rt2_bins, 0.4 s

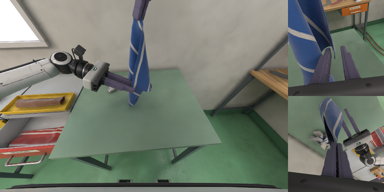R 489 13 1269, 13 34 -93, -71 68 15, 2. L 448 50 1036, -9 -92 -38, -100 9 0, 23. Base. Head 0 48. Camera 149 0 1313, 67 0 -74, 0 -100 0

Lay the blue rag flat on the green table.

0 128 128 128 128 128 128 255 129 128 128 128 128 128 230 128 128 128 128 128
